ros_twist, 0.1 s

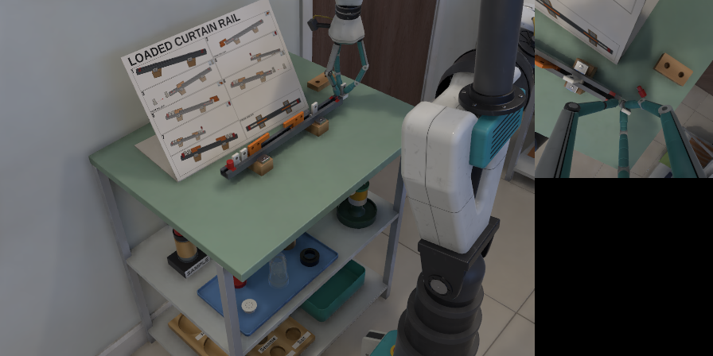R 486 -345 65, 2 0 -100, -7 -100 0, 11, tips 0 -18 199, 8 4 200, -8 4 199. Camera -194 716 864, 50 -56 -66, -77 -64 -4

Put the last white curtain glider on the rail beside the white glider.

twist: {linear: {x: 0.009, y: 0.070, z: -0.004}, angular: {x: 0.00, y: -0.04, z: -0.02}}
gripper: {position: 0.000}
thumb: {thumb_x: 0.000, thumb_y: 0.000, thumb_z: 0.000}
index: {index_x: 0.000, index_y: 0.000, index_z: 0.000}
middle: {middle_x: 0.000, middle_y: 0.000, middle_z: 0.000}
